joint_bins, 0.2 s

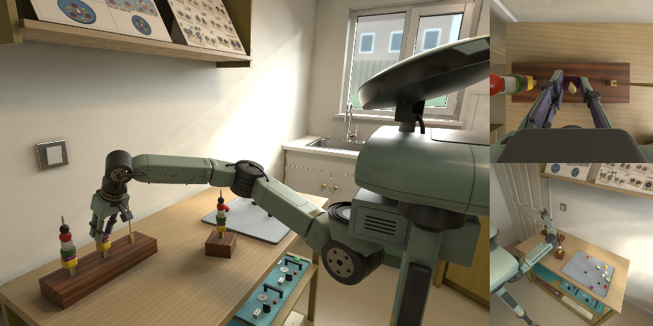R joints 18 106 -85 72 -97 84 -125, 901 201 137, 45 1 -89, 1 -100 0, 29. Torso joints 618. Base. Camera 131 656 574, 50 -82 -27, -85 -52 1

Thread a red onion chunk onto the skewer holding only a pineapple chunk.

129 127 126 131 126 126 130 57 128 128 128 128
